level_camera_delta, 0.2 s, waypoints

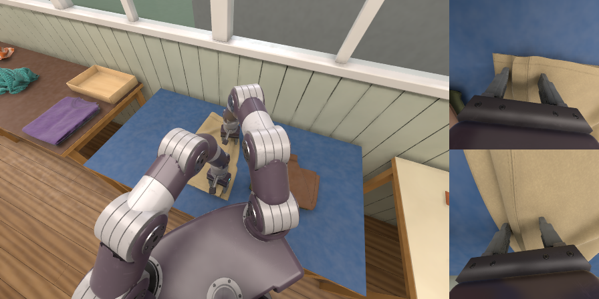R 29 770 574, 0 99 11, -99 -1 12, 60. L -29 769 304, -5 99 -9, -89 0 45, 62. Base. Head -25 56. Camera 1588, 0 83 56, 100 0 0

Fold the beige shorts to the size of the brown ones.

R499500500500500499492 L500500500499500500492 B500500500
